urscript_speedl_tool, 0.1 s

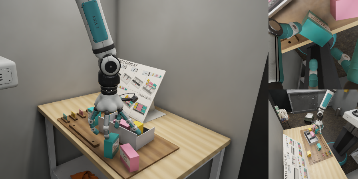R -80 403 716, 0 100 0, -60 0 -80, 73, tips 0 -44 147, 113 -37 129, 26 36 147, -26 36 147, -113 -37 129. Base. Camera 518, 1 32 95, 100 -4 0

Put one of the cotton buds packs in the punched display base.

speedl(in_tool([-0.004, -0.003, 0.062, 0.00, 0.00, 0.00]), a=5)
rq_move(137)
set_thumb([0.000, 0.000, 0.000])
set_index([0.000, 0.000, 0.000])
set_middle([0.000, 0.000, 0.000])
set_ring([0.000, 0.000, 0.000])
set_little([0.000, 0.000, 0.000])
set_base([0.000, 0.000, 0.00])
